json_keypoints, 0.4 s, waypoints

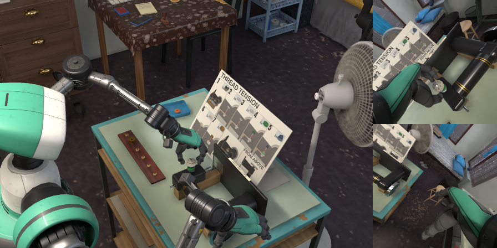R 407 -436 350, 0 0 -100, 100 0 0, 96, tips 15 -12 123, 21 106 124, 4 106 125, -13 107 122, -28 104 102. L 541 0 163, 0 0 -100, -94 34 -1, 39, tips 15 -20 124, 24 -75 126, 6 -74 125, -10 -41 60, -22 -40 54. Base. Camera -6 -906 1222, 38 66 -65, 87 -50 0
{"right": {"points": [407.0, -436.2, 469.9, 348.9, -436.2, 349.9, 464.9, -436.2, 349.9], "thumb": [14.9, -12.0, 123.1], "index": [21.1, 105.6, 124.2], "middle": [3.9, 106.3, 125.3], "ring": [-12.5, 106.7, 121.6], "little": [-28.2, 104.3, 102.2]}, "left": {"points": [540.8, -0.1, 283.4, 513.4, 9.5, 163.3, 569.3, -10.4, 163.6], "thumb": [14.7, -20.0, 124.2], "index": [24.2, -74.6, 125.7], "middle": [6.5, -74.1, 125.3], "ring": [-9.9, -41.3, 59.7], "little": [-22.1, -40.4, 54.3]}, "base": [0.0, 0.0, 0.000]}

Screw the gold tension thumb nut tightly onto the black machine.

{"right": {"points": [406.9, -436.1, 469.9, 348.9, -436.1, 349.9, 464.9, -436.1, 349.9]}, "left": {"points": [540.5, 0.0, 292.2, 513.3, 9.6, 172.0, 568.9, -10.2, 172.4], "thumb": [14.8, -21.2, 124.2], "index": [24.2, -72.7, 125.7], "middle": [6.4, -72.9, 125.3], "ring": [-9.9, -40.2, 65.5], "little": [-21.2, -39.4, 59.0]}, "base": [-0.1, 0.0, 0.000]}
